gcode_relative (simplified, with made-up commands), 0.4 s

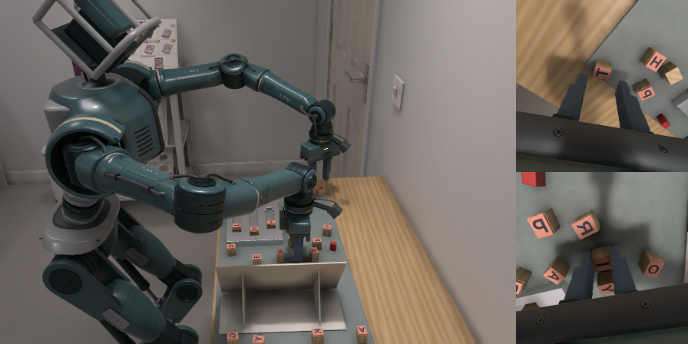R 494 -213 36, -1 0 -100, -6 -100 0, 21. L 595 88 69, 1 0 -100, -89 -46 -1, 36. Base. Camera 373 -1108 751, 3 88 -48, 100 -5 -3

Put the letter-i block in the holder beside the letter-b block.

T1 G91 G1 X-25.4 Y30.8 Z36.6 A0.0 B-0.2 C23.7 S0.0
